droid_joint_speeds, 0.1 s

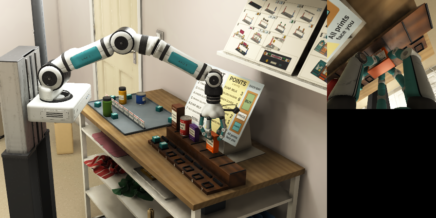R joints 3 56 61 -6 62 147, 759 -54 151, 1 -9 -100, -84 -55 4, 24, tips 0 -22 146, 34 -11 146, 11 16 145, -11 16 145, -34 -11 145. Torso joints 779. Base. Camera 746 -1948 1003, -10 93 -36, 99 10 0

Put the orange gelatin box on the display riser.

[0.01, -0.04, 0.17, 0.00, -0.20, 0.01, 0.94, 0.000, 0.000, 0.000, 0.000, 0.000, 0.000, 0.000, 0.000, 0.000, 0.000, 0.000, 0.000, 0.000, 0.000, 0.000, 0.000, 0.000, 0.000, 0.00]
